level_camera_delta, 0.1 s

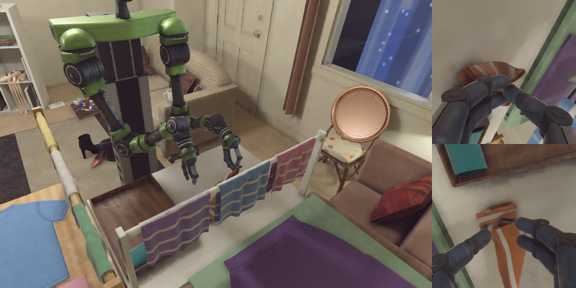R -64 812 845, 13 98 -16, -47 20 86, 28, tips 0 -23 145, 12 22 147, -12 22 147. L 128 841 966, 24 81 -53, 69 -53 -50, 0, tips 0 7 145, 12 -5 147, -12 -3 147. Base. Camera 1004, 3 59 80, 100 -5 0

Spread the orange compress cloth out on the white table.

R504500502500500501499t500500500i500500500m500500500 L504501502500500501500t500477487i500517491m500518491 B500552500
